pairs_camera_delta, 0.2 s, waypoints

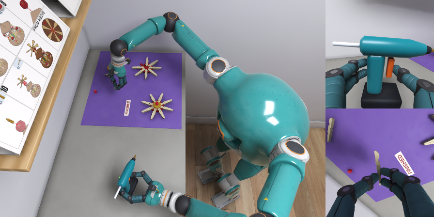R -229 -117 1253, -17 60 78, 80 55 -25, 1, tips 0 -10 146, 12 9 147, -12 8 147. L -136 285 962, -92 -26 29, 38 -75 54, 46, tips 0 33 146, 12 -30 147, -12 -31 146. Base. Camera 1067, -1 -57 -82

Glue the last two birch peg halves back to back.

R: position x=-27 y=-36 z=+41 rotation rx=-1.9 ry=+5.9 rz=+9.3 grip=-1 thumb thumb_x=+0 thumb_y=+8 thumb_z=-4 index index_x=+0 index_y=-6 index_z=-2 middle middle_x=+0 middle_y=-4 middle_z=-2 | L: position x=+0 y=+0 z=+0 grip=-15 thumb thumb_x=+0 thumb_y=-5 thumb_z=-1 index index_x=+0 index_y=+5 index_z=+0 middle middle_x=+0 middle_y=+4 middle_z=-1 | base forward=+0 left=+0 turn_left=+0.0
